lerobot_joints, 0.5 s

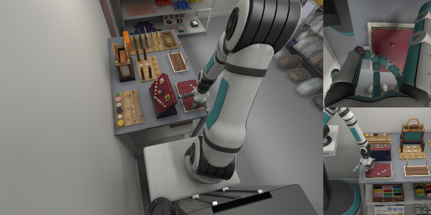R joints 21 26 131 0 23 30, 420 -139 55, 0 0 -100, 63 -78 0, 0, tips 0 -6 133, 111 -36 131, 6 6 135, -6 6 136, -113 -36 129. Torso joints 755. Base. Head -12 60. Camera 7 172 825, 49 -10 -87, -21 -98 0
{"j1.pos": 21.2, "j2.pos": 25.9, "j3.pos": 130.8, "j4.pos": 0.2, "j5.pos": 23.2, "j6.pos": 29.8, "grip.pos": 0, "thumb_x.pos": 0.0, "thumb_y.pos": -6.2, "thumb_z.pos": 133.3, "index_x.pos": 110.7, "index_y.pos": -35.8, "index_z.pos": 131.2, "middle_x.pos": 6.4, "middle_y.pos": 6.0, "middle_z.pos": 135.4, "ring_x.pos": -6.4, "ring_y.pos": 5.8, "ring_z.pos": 135.8, "little_x.pos": -112.6, "little_y.pos": -36.4, "little_z.pos": 129.4, "t1.pos": 755.3, "forward.pos": 0.0, "left.pos": 0.0, "turn_left.pos": 0.0, "pan.pos": -11.8, "tilt.pos": 60.0}

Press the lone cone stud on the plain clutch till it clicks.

{"j1.pos": 21.2, "j2.pos": 27.6, "j3.pos": 130.5, "j4.pos": 0.2, "j5.pos": 21.8, "j6.pos": 29.7, "grip.pos": 0, "thumb_x.pos": 0.0, "thumb_y.pos": -3.1, "thumb_z.pos": 131.1, "index_x.pos": 103.2, "index_y.pos": -33.8, "index_z.pos": 137.1, "middle_x.pos": 2.1, "middle_y.pos": 2.9, "middle_z.pos": 131.5, "ring_x.pos": -2.0, "ring_y.pos": 2.3, "ring_z.pos": 131.8, "little_x.pos": -104.5, "little_y.pos": -33.6, "little_z.pos": 137.0, "t1.pos": 755.2, "forward.pos": 0.2, "left.pos": -0.1, "turn_left.pos": 0.0, "pan.pos": -11.8, "tilt.pos": 60.0}
